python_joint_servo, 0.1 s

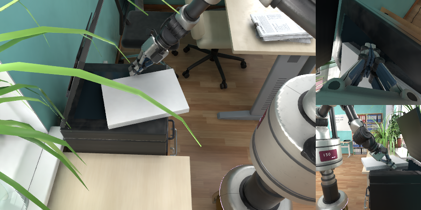R joints -6 63 85 -92 -35 -42, 651 218 334, 35 62 -71, -34 -62 -71, 0. Torso joints 162. Camera 55 637 1061, 44 -41 -80, -68 -73 0
arm.servo_j([-0.112, 1.098, 1.487, -1.611, -0.614, -0.740])
arm.gripper.move(0.000)
torso.move(0.162)

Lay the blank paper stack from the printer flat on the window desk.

arm.servo_j([-0.121, 1.036, 1.658, -1.438, -0.605, -0.911])
